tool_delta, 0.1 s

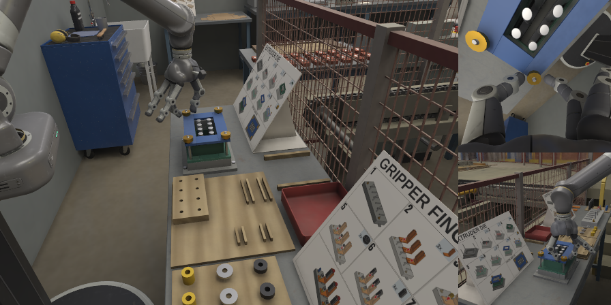R -166 435 997, -5 100 -4, -72 -6 -69, 37, tips 0 -31 175, 30 122 159, 0 29 178, -30 125 157. Base. Camera 1427, -2 53 85, 100 4 0

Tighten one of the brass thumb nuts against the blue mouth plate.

R500500499500502475501t500500500i500503497m500500500r500500500 B500500500
